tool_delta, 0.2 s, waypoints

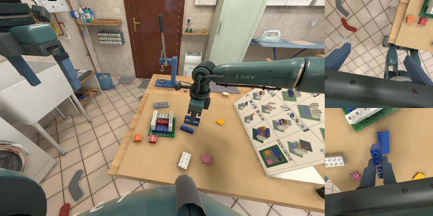R 129 373 353, -1 100 1, 33 0 94, 14. L -274 151 269, 0 100 0, 99 0 -16, 110. Base. Camera 487, 0 66 75, 100 0 0

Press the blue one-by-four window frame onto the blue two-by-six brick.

R500500500500500500486 L500500500 B500500500
